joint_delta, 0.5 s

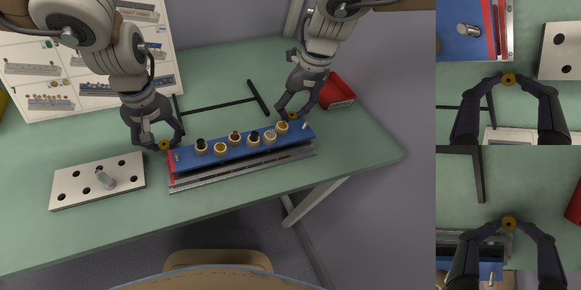R joints 119 10 -128 78 -62 32 -129, 471 -192 886, -1 0 -100, 28 -96 0, 22, tips 0 -19 146, 0 20 146. L joints 118 15 -112 106 -65 18 108, 377 126 887, 2 -7 -100, -29 95 -7, 21, tips 0 19 146, 0 -18 146. Torso joints 423. Base. Head 0 55. Camera 102 0 1281, 57 0 -82, 0 -100 0

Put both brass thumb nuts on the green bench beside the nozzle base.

R488503498503508486502486t500503499i500495499 L485498494499506482500485t500493498i500510497 B500500500
